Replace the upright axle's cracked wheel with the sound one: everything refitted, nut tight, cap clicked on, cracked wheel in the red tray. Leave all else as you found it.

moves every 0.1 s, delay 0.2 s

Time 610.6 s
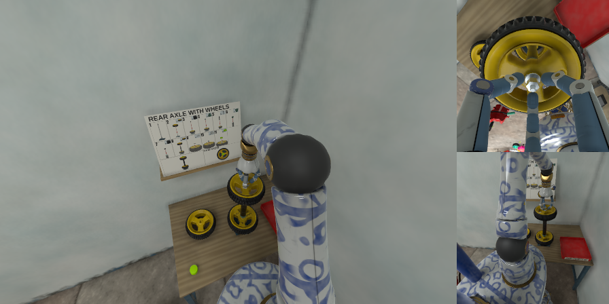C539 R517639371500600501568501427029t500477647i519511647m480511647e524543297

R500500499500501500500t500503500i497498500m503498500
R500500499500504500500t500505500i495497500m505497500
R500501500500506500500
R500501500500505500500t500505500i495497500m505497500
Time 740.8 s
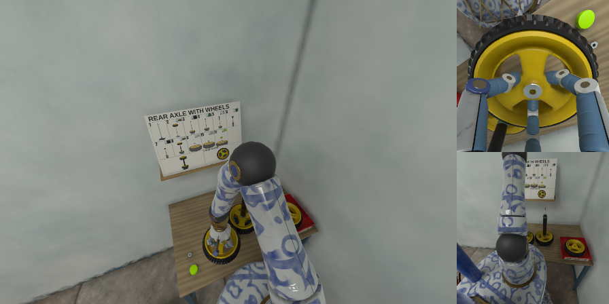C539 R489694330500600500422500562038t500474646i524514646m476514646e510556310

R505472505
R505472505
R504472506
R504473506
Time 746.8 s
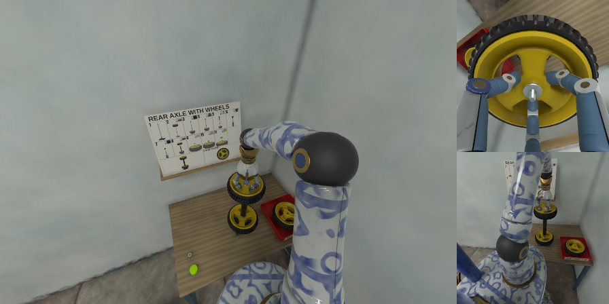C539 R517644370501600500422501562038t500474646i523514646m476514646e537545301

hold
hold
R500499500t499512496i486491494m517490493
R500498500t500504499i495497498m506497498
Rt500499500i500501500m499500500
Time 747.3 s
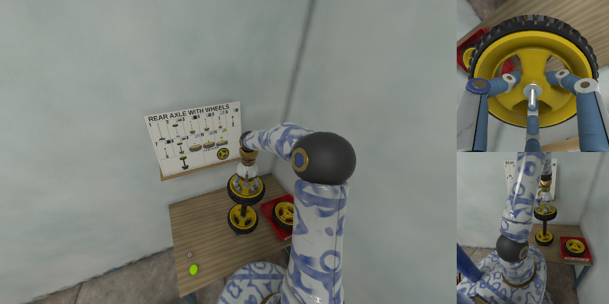C539 R517646370501600500422501562038t500474646i523514646m476514646e537546302

Ri501501500m499501500
Rt500499500i501501500m499501500
R500498500t500498500i502501500m499501500
R500495500m498501500
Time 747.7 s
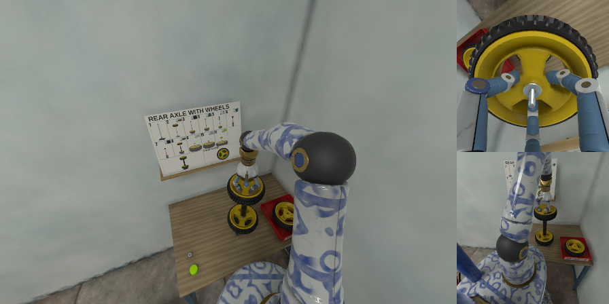C539 R517646370501600500422501562041t500472647i525515646m475514647e537545302

R500491500
R500484500t500498500m499500500
R501476500
R500469500500499500500
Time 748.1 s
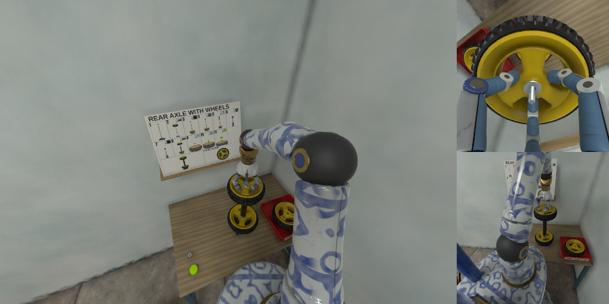C539 R517644371501600500422501562045t500470647i527516646m473516647e537545301

R499465499500498500500
R495469495499497500500
R488475491499496500500
R477480484500494500500
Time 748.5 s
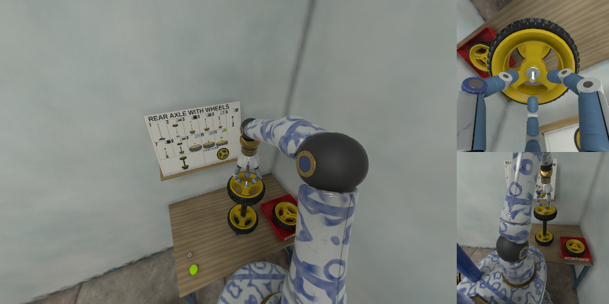C539 R517632370501600501421501561047t500469647i527516646m472516647e537542296

R468483478500493500500
R464498474500493500500
R464515475499492500500
R467529478499492501500
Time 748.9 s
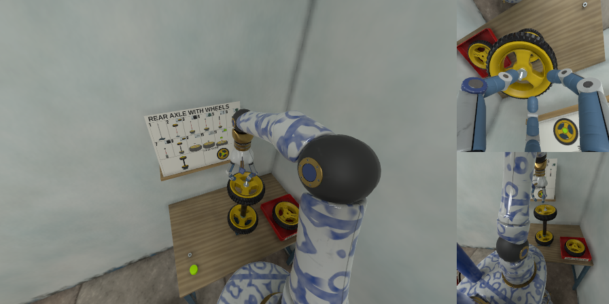C539 R508622364501600501416501554047t500469647i527516646m472516647e534539290

R471537482500492501500
R474541483500492501500
R474542484500492500500
R475542485500492500500
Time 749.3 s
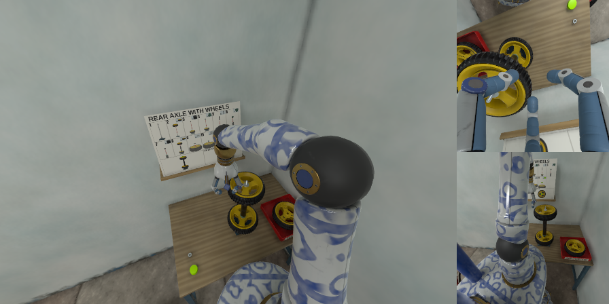C539 R495631355501600500411501545047t500469647i527516646m472516647e530539289

R476543485500492501500
R477544485500492501500
R477544486500492501500
R477544487500492501500
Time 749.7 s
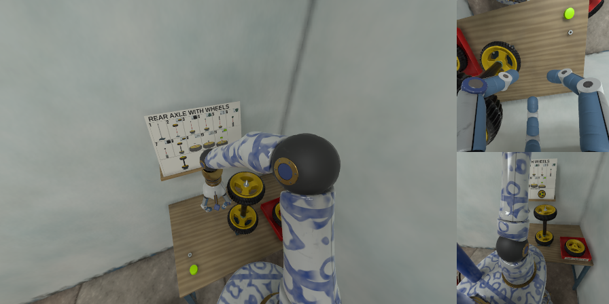C539 R482652347501600500405501533047t500468647i527516646m472516647e525543297

R478545487501492501500
R478545488501492501500
R479545489500493500500
R479545489500493500500
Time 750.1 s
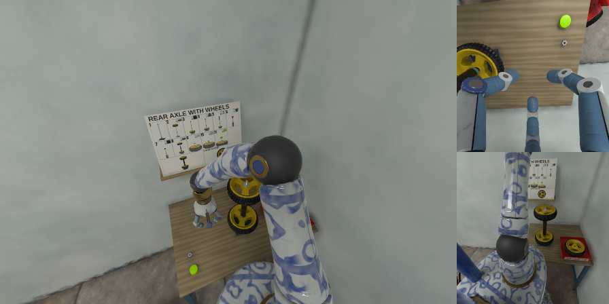C539 R472672341501600500402501521047t500468647i527516646m472516647e517551307

R478546488501492501500
R478545489501492501500
R479545489501492501500
R479546489501492501500
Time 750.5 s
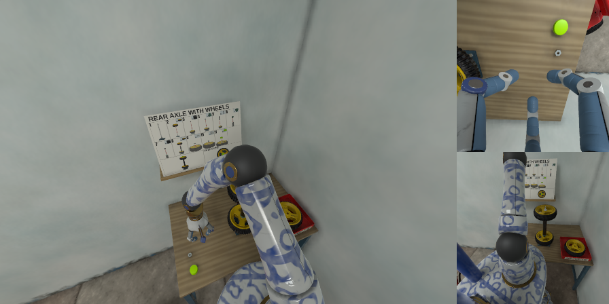C539 R463692336501600500400501510047t500468647i527516646m472516647e504563315

R479545489501492501500
R480542490500493500500
R482537491500494500500
R487528494501495501500
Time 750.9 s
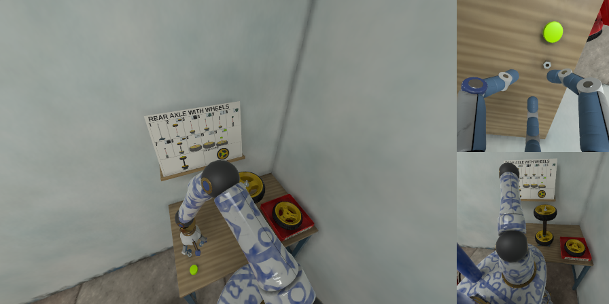C539 R454712331500600500400500497047t500468647i527516646m472516647e490578318

R492518496501496501500
R496508498
hold
hold
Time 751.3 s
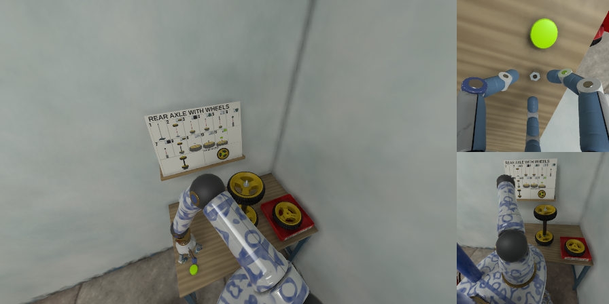C539 R448725328500600500401500490047t500468647i527516646m472516647e482589318

hold
hold
R499507501500514500500t500504500i498499501m503499500
R499515501500525500500t500510500i493496501m508496500
R499518501500520500500t500513500i490494500m511494500
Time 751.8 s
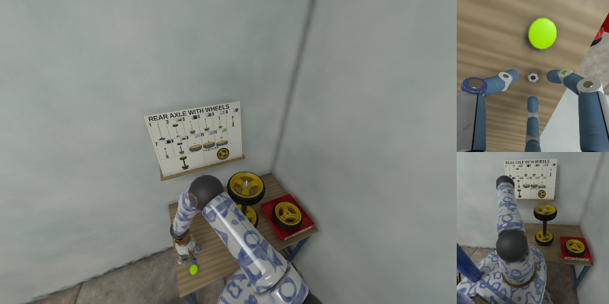C539 R447725328500600500401500489047t500468647i527516646m472516647e482590318

R499515501501509500500t500513500i489493500m511494500
R500509500501503500500t500506499
R500502500500501500500t500505499i495497499m505497499
Rt500503499
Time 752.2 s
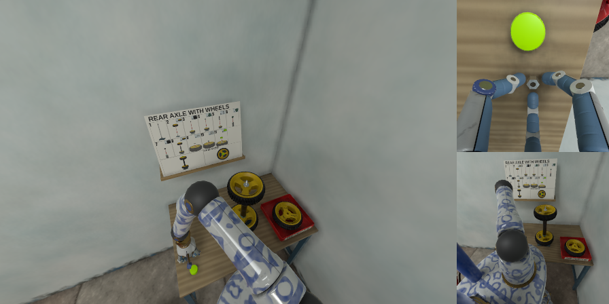C539 R447732329500600500401500516025t500481647i518511647m482511647e478595316

Rt500506498i494496497m506496497
Rt500509496i489494494m511494494
Rt500510495i487492493m513492493
Ri488493493m512493493
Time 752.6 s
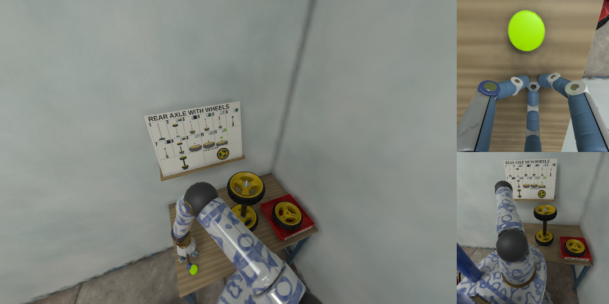C539 R447732329500600500401500517015t500486646i514508646m486508646e478596316

hold
hold
R500495500
R500489500
R501480500500497500500
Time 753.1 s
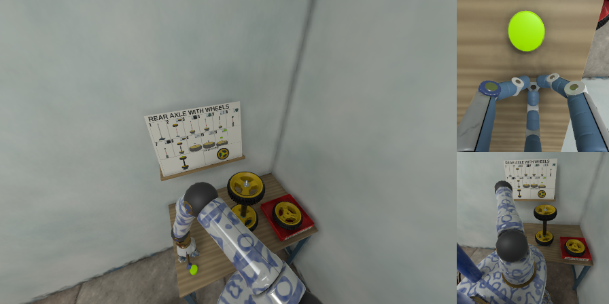C539 R447732329500600500401500517012t500487646i513507646m488507646e478596316

R503471502500493500500
R508462505500490500500e523469505
R514455509500488500500
R519452512499487500500
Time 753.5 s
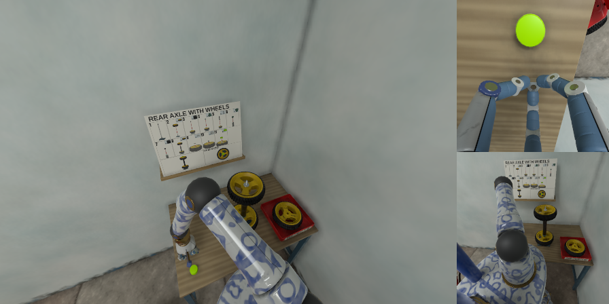C539 R447724329500600500401500512012t500487646i513507646m488507646e481589316

R521452513499486500500
R522452513499486500500
R522452513499486499500
R522452514500486499500
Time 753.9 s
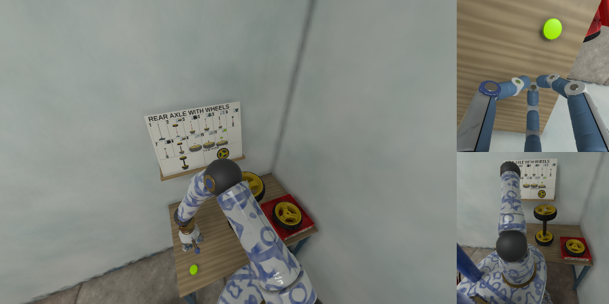C539 R454704333499600501400499493012t500487646i513507646m488507645e495573318

R522453514499486499500
R522452514499486500500
R522452513499486500500
R522452513499486500500
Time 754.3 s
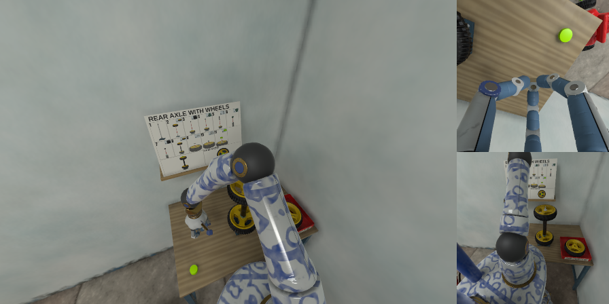C539 R464684339500600501404500472012t500487646i513507646m488507645e512560316

R522453514499486500500
R522453514499486499500
R522452514500486499500
R522452514499486500500
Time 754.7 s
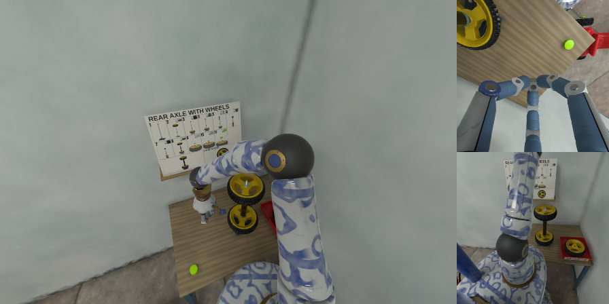C539 R474663345499600501412500452012t500487646i513507646m488507645e527550309

R522453515499486500500
R523453516499486500500
R523454515499486500500
R526456517499486500500
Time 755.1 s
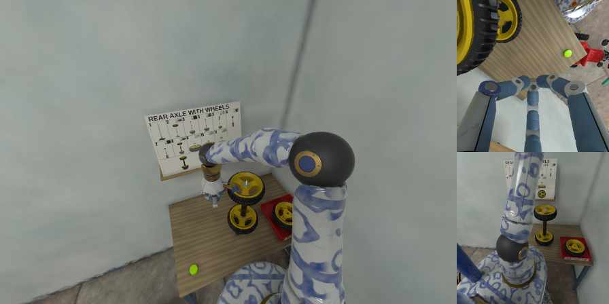C539 R483642351500600501424500435012t500487646i513507646m488507645e536544300

R531461520500486500500
R537473524500486500500
R542486526500487500500
R543497525499487500500
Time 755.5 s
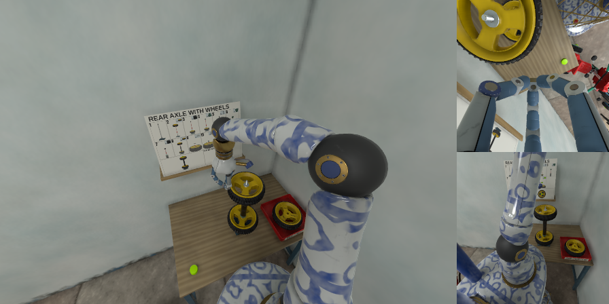C539 R495624358500600501439500421012t500487646i513507646m488507645e541541294

R539505522500488499500
R529510516500491499500
R518513510500493500500
R508516505500495500500
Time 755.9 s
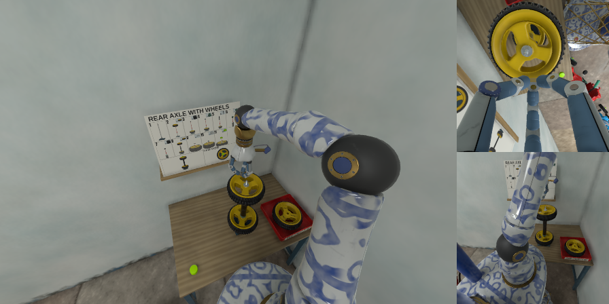C539 R512621368500600500456500410012t500487646i513507646m488507645e548544297

R502517501501496500500
R500510500t500510495i489493494m511494494
R500503500
hold
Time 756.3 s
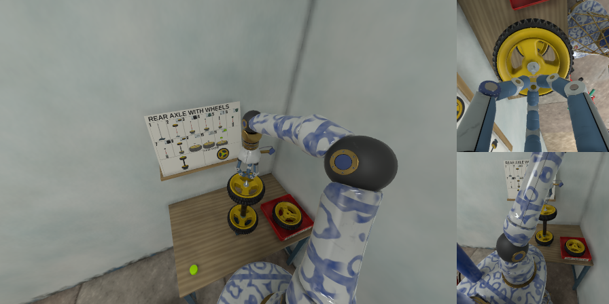C539 R517628371499600500464500407012t500487646i513507646m488507645e552546300

hold
R500506500500500499500
R500513499
R500513500
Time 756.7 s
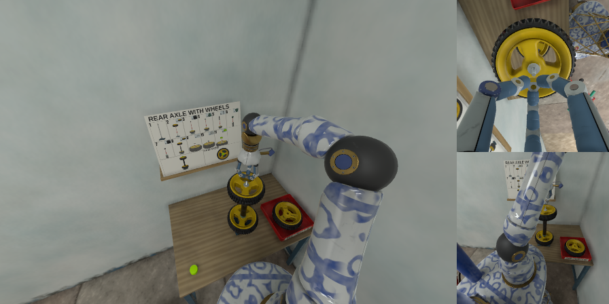C539 R517629371500600500464500407012t500487646i513507646m488507646e552546300

R500510500
R500509499
R500507500
hold
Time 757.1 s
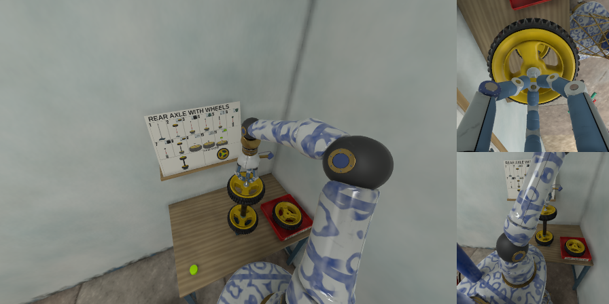C539 R517634371500600500464500407012t500487646i513507646m488507646e552547302

R500501500
hold
hold
R500503500
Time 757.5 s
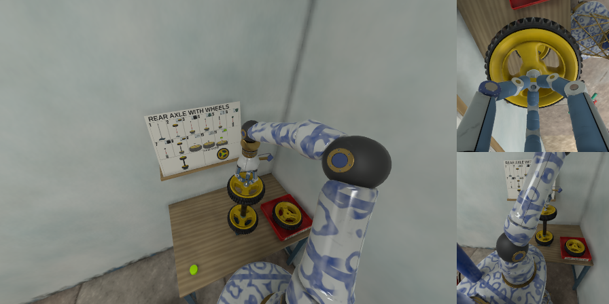C539 R517636371500600500464500407012t500487646i513507646m488507646e552548302

R500507500
R500508500
R500507500500504501500
R501504499500522501500
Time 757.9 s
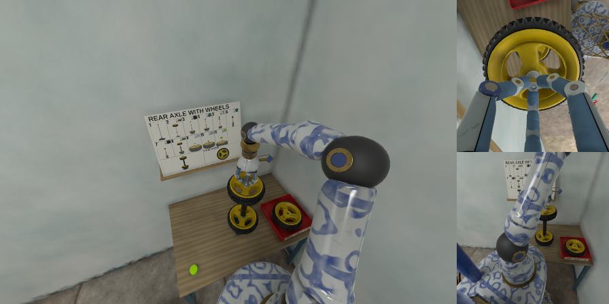C539 R517638371500600500464500407012t500487646i513507646m488507646e552548303

R501502499500542500500e493497498
R500501499499552499500
R501501499499553500500
R500501499500553500500
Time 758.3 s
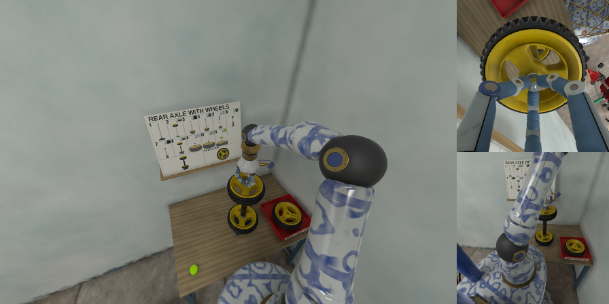C539 R517640371500600500429500430012t500487646i513507646m488508645e551548303

R500500499500554499500
R500501499500554499500
R500501499500553499500
R500501498500553500500
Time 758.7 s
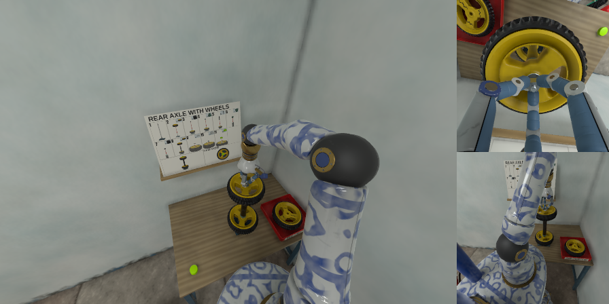C539 R517640371500600500400500503012t500487645i513507646m488508645e545546301

R500501498500554500500i488494493m510492494
R500501498499554500500
R499501499499553500500
R499501499500553499500
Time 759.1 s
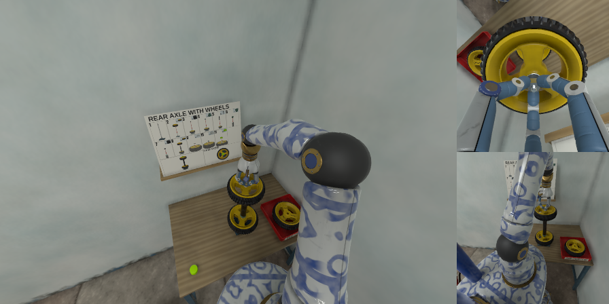C539 R517640370500600500433500574012t500488645i512508646m487508646e540544300

R499501499500553499500
R500501499500553500500
R500501499500554500500
R499501499500554499500
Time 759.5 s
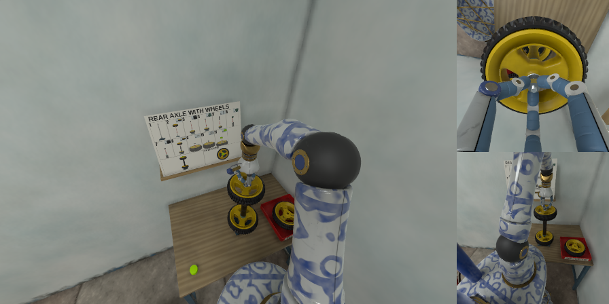C539 R517640370500600500507500600012t500488645i512508645m487508646e536544299

R499501499500553499500
R499501499500553500500
R500501499500553500500e496500500
R500501500499553499500
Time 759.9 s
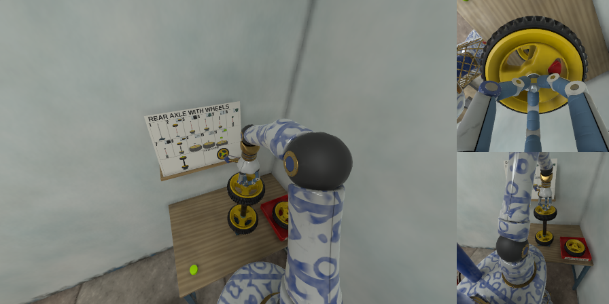C539 R517640370500600500577500564012t500488645i513508645m488508646e532543298

R500501500499554499500
R500501499500554499500
R500501499500553499500
R500501500500553499500
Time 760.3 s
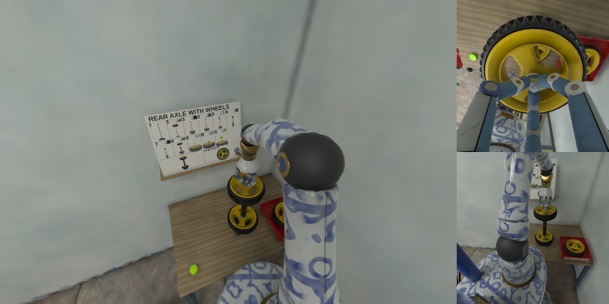C539 R517640371500600500599500489012t500488645i513508645m488508645e529544298

R500501500500550499500
R500501499500531500500
R500501499500511500500
hold
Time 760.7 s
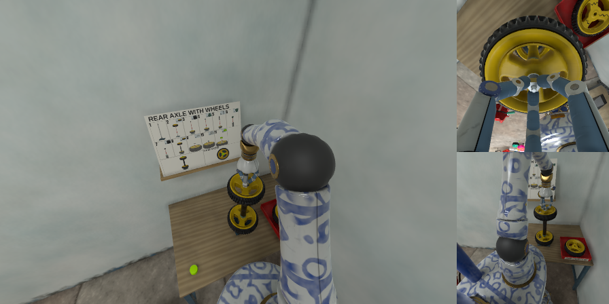C539 R517640371500600500566500425012t500487645i513507645m488508645e526544298

hold
R500501499500502500500t500507497i490496496m507495496
R500501499500505500500t500502499i497499499m502498499
Rt500499500i501500500m499500500
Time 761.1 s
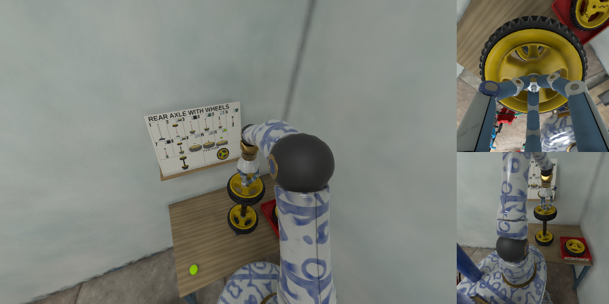C539 R517640371500600500562500422012t500487645i513507645m488508645e525544298

Rt500499500i501501500m499501500
Rt500498500i501501500m498501500
R500501499499496500500t500498500i502501500m498501500
R500500500499476500500t500494500i504503500m496502500
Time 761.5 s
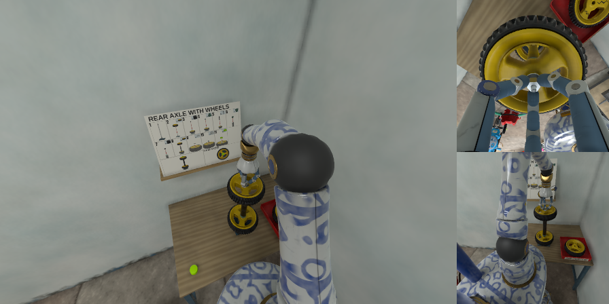C539 R517640371500600500559500419015t500485646i515508646m487508646e525543297

R500500500500454500500t500494500i505503500m496502500
R500500500500443501500i503502501m496502501
R500499500500442501500
R501500500500443501500t500499501m498501501
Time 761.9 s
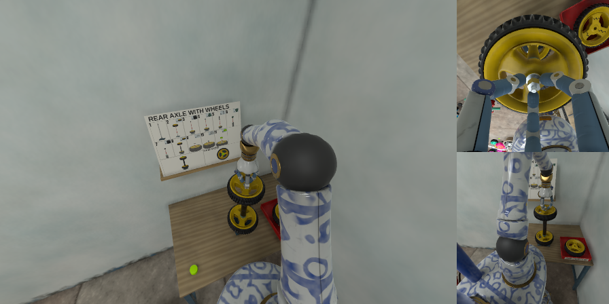C539 R517640371500600500583500444023t500480646i518510646m484510646e526544298

R500500500500442501500
R500500500500442501500
R500500500500442501500
R501500500500442501500
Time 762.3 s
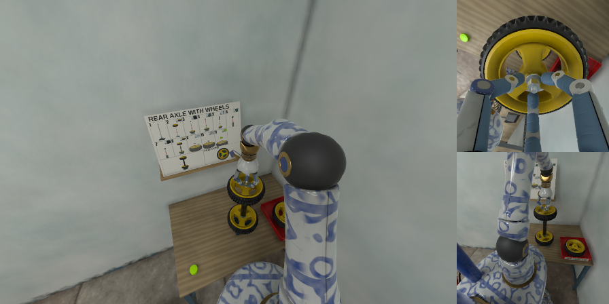C539 R517640371500600500592500538028t500478647i520511647m481511647e530544298

R501499500500442501500e512501502
R501499500500442500500
R500500500500443500500
R499500500500443501500
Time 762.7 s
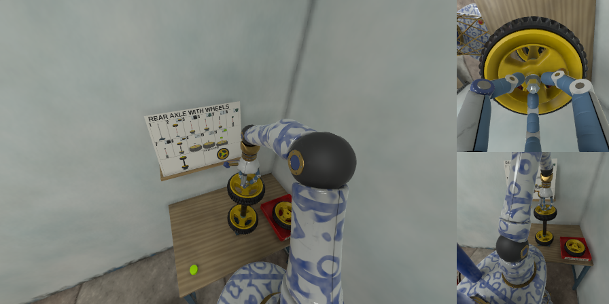C539 R517640371500600500529500596028t500478647i520511647m481511647e534544299

R500500500499442501500
R501500500500442500500
R500500500500442500500
R500499500500442501500
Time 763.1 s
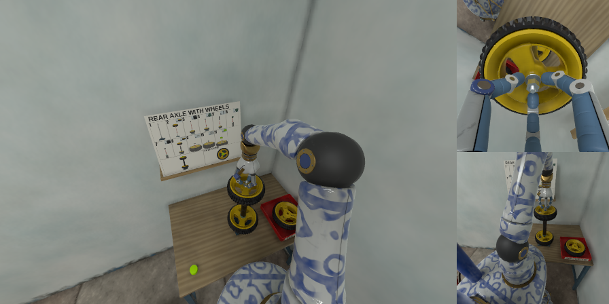C539 R517640371500600500446500584028t500478647i520511647m481511647e538544300

R500499500500442501500e515504504
R500500500500442500500
R500500500500443500500
R500500500500443501500
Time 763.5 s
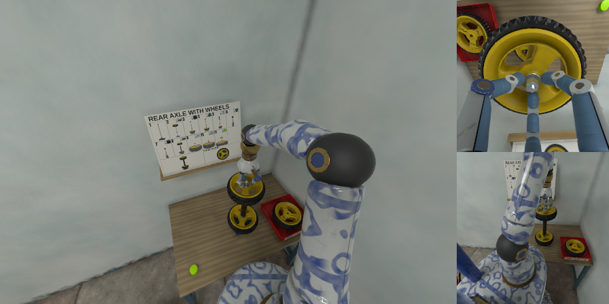C539 R517640371500600500401500513028t500478647i520511647m481511647e543545301

R500500499500442501500
R501500499500442500500
R500499500500446500500
R500500500500466500500
